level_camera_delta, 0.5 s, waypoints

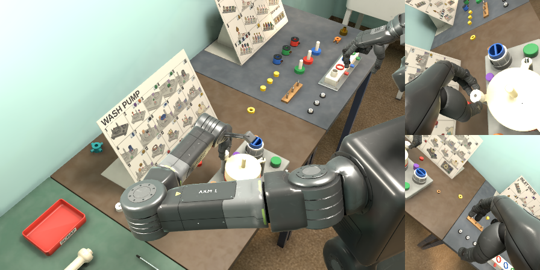R 479 784 1035, 0 100 0, -90 0 43, 62, tips 15 9 124, 24 85 126, 6 85 125, -10 40 66, -22 39 60. L 71 975 858, 5 100 -1, -23 0 -97, 17, tips 15 -29 124, 24 -62 125, 7 -60 125, -10 -43 56, -22 -42 51. Base. Camera 1927, 0 72 69, 100 -1 0

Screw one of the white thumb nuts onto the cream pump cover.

R501500501500500500500t500500500i500500500m500500500r500500499l500500500 L501504500501501504485t502488497i498509497m500504498r500500500l500500500 B500500499
